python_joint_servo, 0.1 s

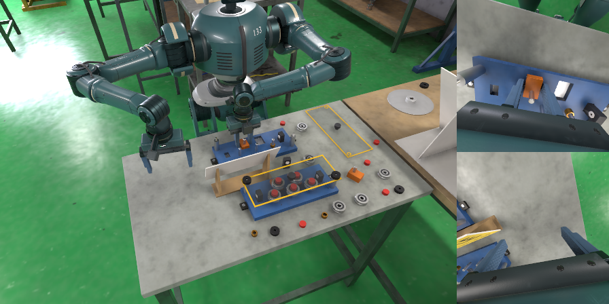R joints 102 70 -96 108 -84 93 -132, 421 -342 993, 0 2 -100, -17 -98 -2, 110. L joints 93 3 -104 107 -91 77 104, 309 -62 890, 0 1 -100, 0 100 1, 37. Torso joints 382. Base. Camera 1042 -352 1656, -66 21 -72, 33 94 -3
right.servo_j([1.781, 1.223, -1.682, 1.886, -1.466, 1.619, -2.305])
right.gripper.move(0.110)
left.servo_j([1.630, 0.044, -1.811, 1.866, -1.584, 1.337, 1.815])
left.gripper.move(0.037)
torso.move(0.382)
base.move(0.000, 0.000, 0.000)

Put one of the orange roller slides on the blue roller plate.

left.servo_j([1.641, 0.045, -1.799, 1.867, -1.571, 1.346, 1.812])
left.gripper.move(0.044)
